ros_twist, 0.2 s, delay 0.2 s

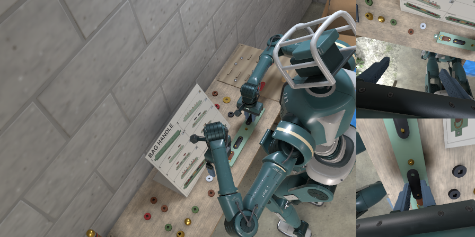R 315 -25 45, 0 0 -100, 100 1 0, 23. L 250 344 293, 0 0 -100, 0 -100 0, 110. Base. Camera -143 828 1493, 44 -39 -81, -83 -53 -19

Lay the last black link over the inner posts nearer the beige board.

right_twist: {linear: {x: 0.001, y: 0.035, z: -0.010}, angular: {x: 0.00, y: 0.00, z: 0.00}}
right_gripper: {position: 0.000}
left_twist: {linear: {x: 0.000, y: 0.000, z: 0.000}, angular: {x: 0.00, y: 0.00, z: 0.00}}
left_gripper: {position: 0.110}
cmd_vel: {linear: {x: 0.000, y: 0.000}, angular: {z: 0.00}}
